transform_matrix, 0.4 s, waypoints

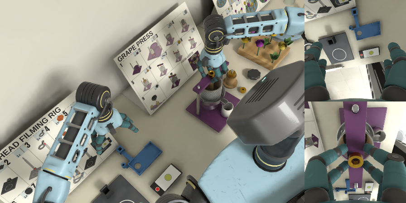R 453 -170 197, -1 1 -100, -97 -26 1, 23, tips 18 -19 130, 19 20 131, -19 21 130, -19 -19 130. L 401 255 253, 0 0 -100, 0 -100 0, 112, tips 19 66 131, 19 -66 131, -19 -66 131, -19 66 131. Base. Camera -52 271 1014, 53 -20 -82, -51 -85 -13
right matrix: 0.258 -0.966 -0.009 0.453 -0.966 -0.258 0.005 -0.170 -0.007 0.007 -1.000 0.197; gripper: 0.023; thumb: 0.018 -0.019 0.130; index: 0.019 0.020 0.131; middle: -0.019 0.021 0.130; ring: -0.019 -0.019 0.130
left matrix: 1.000 0.000 -0.003 0.401 0.000 -1.000 -0.001 0.255 -0.003 0.001 -1.000 0.253; gripper: 0.112; thumb: 0.019 0.066 0.131; index: 0.019 -0.066 0.131; middle: -0.019 -0.066 0.131; ring: -0.019 0.066 0.131
base: 0.000 0.000 0.000

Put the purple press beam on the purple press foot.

right matrix: 0.265 -0.964 -0.004 0.453 -0.964 -0.265 -0.001 -0.170 -0.001 0.004 -1.000 0.195; gripper: 0.009; thumb: 0.019 0.003 0.120; index: 0.019 -0.013 0.113; middle: -0.019 -0.012 0.114; ring: -0.019 0.013 0.114
left matrix: 1.000 0.000 -0.002 0.401 0.000 -1.000 0.000 0.255 -0.002 0.000 -1.000 0.253
